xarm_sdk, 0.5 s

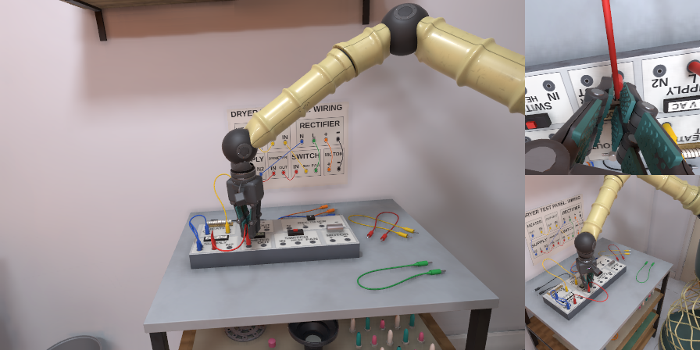R 781 35 91, 4 -10 -99, 94 33 1, 10. Camera 176 597 499, 66 -68 -30, -73 -68 -6
arm.set_servo_cartesian([780.8, 34.5, 91.4, 179.7, 5.9, 109.3])
arm.set_gripper_position(77)

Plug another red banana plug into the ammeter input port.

arm.set_servo_cartesian([780.9, 33.9, 77.5, 179.9, 6.2, 109.4])
arm.set_gripper_position(2)
